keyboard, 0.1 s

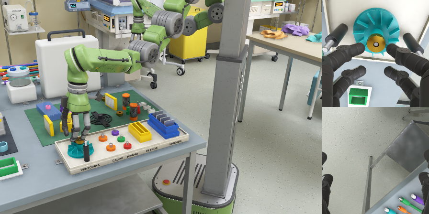R -114 533 1917, 0 100 0, -33 0 -94, 126, tips 18 -74 147, 18 74 147, -18 74 147, -18 -74 147. L -265 562 961, -11 99 -8, 61 0 -79, 28, tips 18 22 147, 18 -22 147, -18 -21 146, -18 21 146. Base. Camera 650, 1 43 90, 100 -3 0

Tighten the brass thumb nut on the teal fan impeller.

L> d3 r1 s2 q13 x1
